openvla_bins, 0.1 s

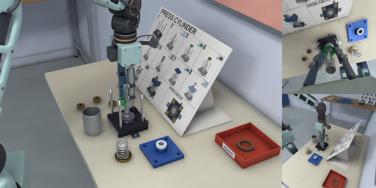R -44 3 1040, -1 85 53, 43 48 -76, 48. Base. Camera 1474, -1 -84 -54

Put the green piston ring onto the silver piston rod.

128 136 133 128 128 128 71 128 128 128
